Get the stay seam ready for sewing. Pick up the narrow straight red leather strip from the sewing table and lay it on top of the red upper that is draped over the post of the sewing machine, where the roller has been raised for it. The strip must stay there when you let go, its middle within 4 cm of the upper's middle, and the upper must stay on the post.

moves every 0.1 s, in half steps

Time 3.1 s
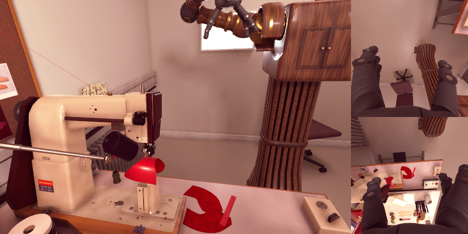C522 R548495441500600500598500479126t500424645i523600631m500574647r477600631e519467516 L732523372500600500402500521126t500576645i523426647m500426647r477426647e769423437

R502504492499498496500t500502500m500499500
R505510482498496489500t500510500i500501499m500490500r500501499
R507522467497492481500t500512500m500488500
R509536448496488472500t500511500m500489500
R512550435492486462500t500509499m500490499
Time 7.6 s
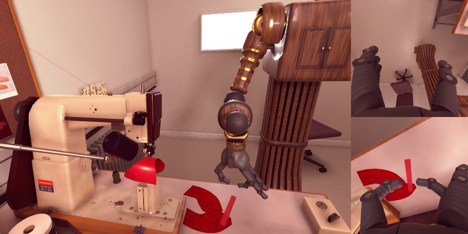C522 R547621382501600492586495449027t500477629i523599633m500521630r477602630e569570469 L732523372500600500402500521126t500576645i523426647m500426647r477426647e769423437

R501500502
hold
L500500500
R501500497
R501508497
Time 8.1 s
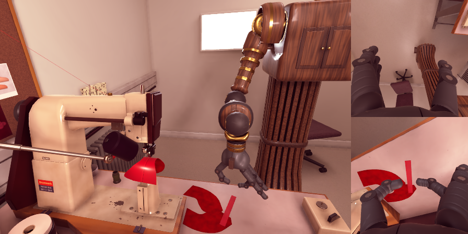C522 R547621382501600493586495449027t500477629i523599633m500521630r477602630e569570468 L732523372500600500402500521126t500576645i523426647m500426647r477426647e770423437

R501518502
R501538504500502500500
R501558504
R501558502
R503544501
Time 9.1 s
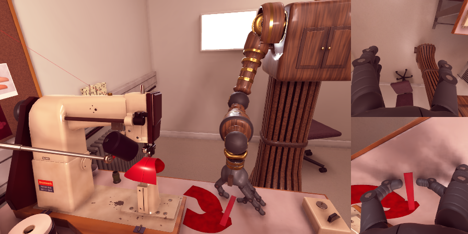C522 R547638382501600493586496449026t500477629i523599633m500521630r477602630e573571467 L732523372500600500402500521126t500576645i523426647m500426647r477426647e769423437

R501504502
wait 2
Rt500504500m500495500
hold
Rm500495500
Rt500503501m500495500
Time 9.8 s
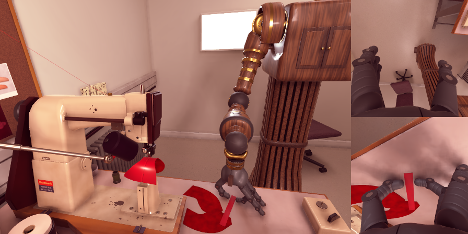C522 R547638382501600493586496449019t500480628i523599633m500517631r477602630e573571467 L732523372500600500402500521126t500576645i523426647m500426647r477426647e769423437

Rt500503501m500495500
Rm500495500
Rt500503500m500495500
Rt500504500m500495500
Rm500495500
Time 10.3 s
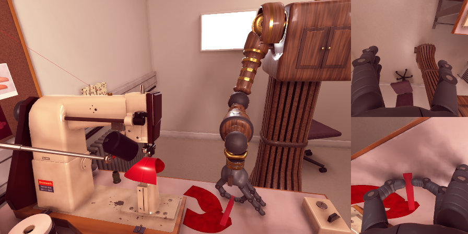C522 R547638382501600493586496449009t500483628i523599633m500510631r477602630e573571467 L732523372500600500402500521126t500576645i523426647m500426647r477426647e769423437

Rt500504500m500495500
Rt500504500m500495500
Rt500504501m500495500
Rt500504501m500495500
Rt500504501m500495500
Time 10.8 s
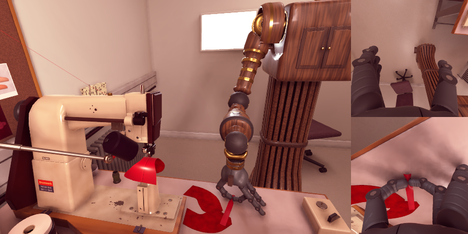C522 R548638382501600493586496449000t500488629i523599633m500505631r477602630e573571467 L732523372500600500402500521126t500576645i523426647m500426647r477426647e769423437

Rt500500499m500499499
Rt500503498i500503497m500494496r500499500
Rt500506497i500499500m500490494r500496503
R501502502t500507496i500496503m500488493r500493506
Ri500495504r500493505 L500498500
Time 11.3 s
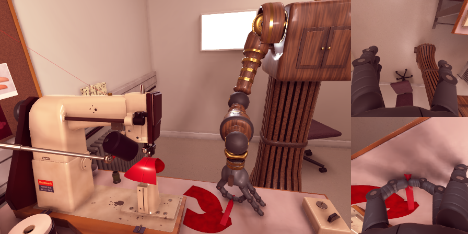C522 R548638382501600493586495449000t500488629i523596635m500504631r477596635e573571467 L732523372500600500402500521126t500576645i523426647m500426647r477426647e769423437

R498498501i500495504r500495504 L499500498
R497494502i500495504r500496503
R497488502i500495503r500495504
R498480501i500496503r500497502
R501470502 L501498502
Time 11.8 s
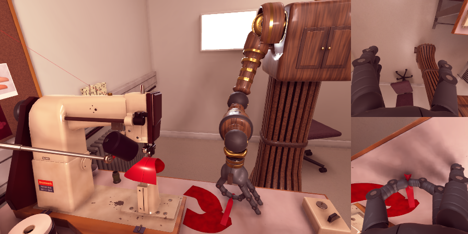C522 R547636382501600493586495449000t500488629i523590639m500504631r477590640e572571468 L732523372500600500402500521126t500576645i523426647m500426647r477426647e769423437

R503460501i500496502
R502442499i500499501r500499500
R502428499r500499501
R500424500i500498501r500498501
R500434500i500499501r500496502
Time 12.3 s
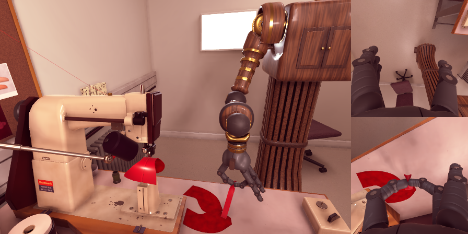C522 R548620382501600493586496449000t500488629i523588641m500504631r477588641e569570469 L732523372500600500402500521126t500576645i523426647m500426647r477426647e769423437

R500452500r500498501
R500472500i500499500r500498501
R500488500i500501500r500497501
hold
Ri500498501r500497501
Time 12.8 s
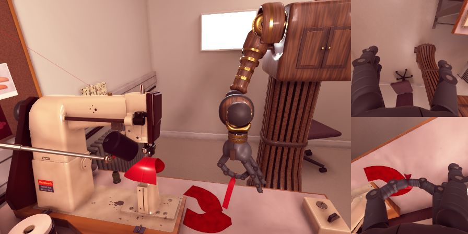C522 R548612382501600493586496449000t500488629i523587641m500504631r477582643e568569468 L732523372500600500402500521126t500576645i523426647m500426647r477426647e769423437

Rr500496502
Ri500497501r500496502
Ri500498501
Ri500497501
Ri500496502
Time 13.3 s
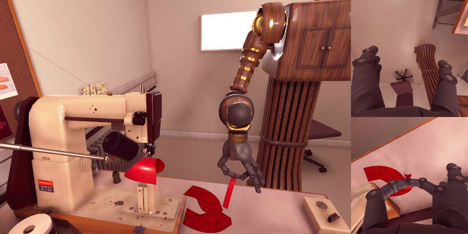C522 R548613382501600493586496449000t500488629i523583643m500504631r477578645e568569468 L732523372500600500402500521126t500576645i523426647m500426647r477426647e769423437

hold
Ri500496501
hold
Ri500498501
R500500500
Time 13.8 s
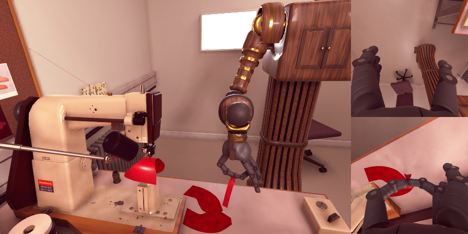C522 R547613382501600493586495449000t500488629i523578645m500504631r477578645e568569468 L732523372500600500402500521126t500576645i523426647m500426647r477426647e769423437

R502500499
hold
hold
hold
hold
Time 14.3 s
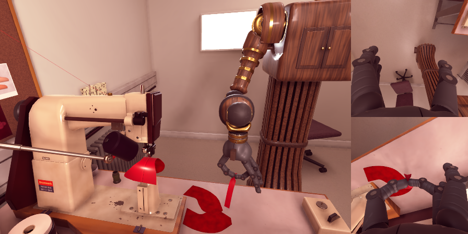C522 R548613382501600493586496449000t500488629i523578645m500504631r477578645e568569468 L732523372500600500402500521126t500576645i523426647m500426647r477426647e770423437

hold
R498500501
hold
hold
hold
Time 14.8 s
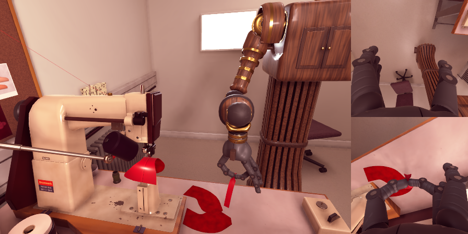C522 R548613382501600493586495449000t500488629i523578645m500504631r477578645e568569468 L732523372500600500402500521126t500576645i523426647m500426647r477426647e770423437

hold
hold
hold
hold
hold
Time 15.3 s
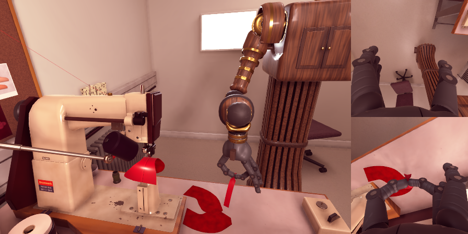C522 R548613382501600493586496449000t500488629i523578645m500504631r477578645e568569468 L732523372500600500402500521126t500576645i523426647m500426647r477426647e770423437

hold
hold
L501498504
hold
R497496499
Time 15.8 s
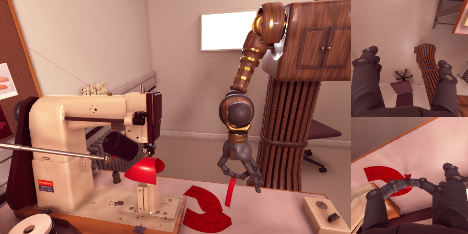C522 R548612382501600493586495449000t500488629i523578645m500504631r477578645e568569468 L733523373500600500402500521126t500576645i523426647m500426647r477426647e770423438

R491490497498504504500
R480480492493508512500 L498500497
R468464488487512520500
R459448481480516528500
R454436478473518532500
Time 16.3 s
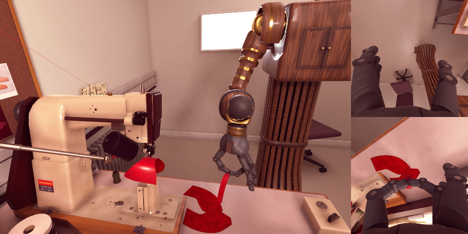C522 R540605379486598484581502441000t500488629i523578645m500504631r477578645e566569469 L732523372500600500402500521126t500576645i523426647m500426647r477426647e769423437

R454428473467518534500 L502500503
R452426471464518536500
R450428475464518536500
R445430479465520535500
R437434481465520535500 L500498500
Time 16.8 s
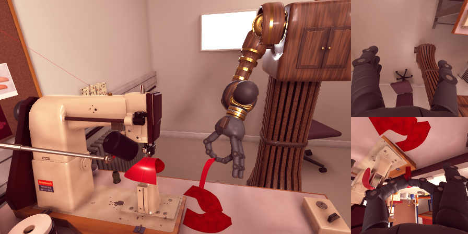C522 R526585371452579461568505427000t500488629i523578645m500504631r477578645e566570473 L732523372500600500402500521126t500576645i523426647m500426647r477426647e770423437

R428444485467522534500
R421456490469524530500
R422470494476522525500
R431482498484518520500
R452494496492514513500
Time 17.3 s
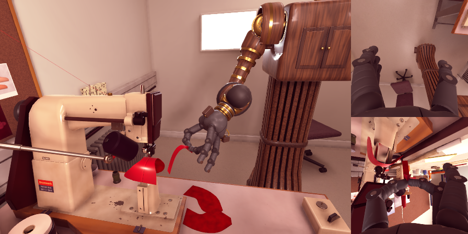C522 R507574369428555457552501415000t500489628i523578645m500504631r477578645e562569475 L732523372500600500402500521126t500576645i523426647m500426647r477426647e770423437

R473500496494508506500
hold
R498498501
R499498503
hold
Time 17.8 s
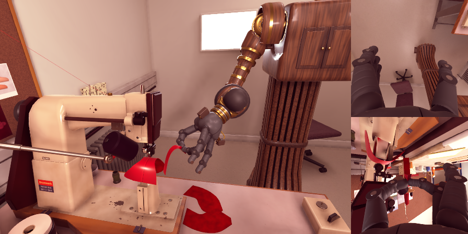C522 R502574368424550458548500412000t500489628i523578645m500504631r477578645e562568474 L732523372500600500402500521126t500576645i523426647m500426647r477426647e770423437

R499500503 L498500501
hold
hold
hold
hold
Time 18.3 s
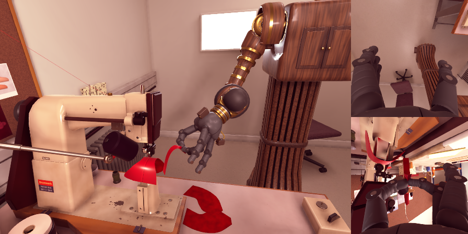C522 R501574369424550459548500412000t500489628i523578645m500504631r477578645e562568474 L732523372500600500402500521126t500576645i523426647m500426647r477426647e770423437

hold
hold
L501498502
L498498501
L496500498
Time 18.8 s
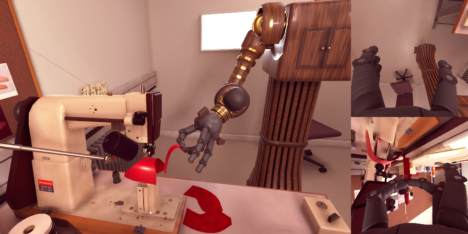C522 R502574369424550458548500412000t500489628i523578645m500504631r477578645e561568474 L732523372500600500402500521126t500576645i523426647m500426647r477426647e769423437

hold
hold
hold
hold
hold
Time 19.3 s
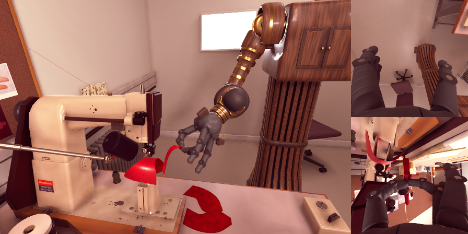C522 R501574369424550459548500412000t500489628i523578645m500504631r477578645e561568474 L732523372500600500402500521126t500576645i523426647m500426647r477426647e769423437

hold
hold
R503498501 L503498505
hold
hold
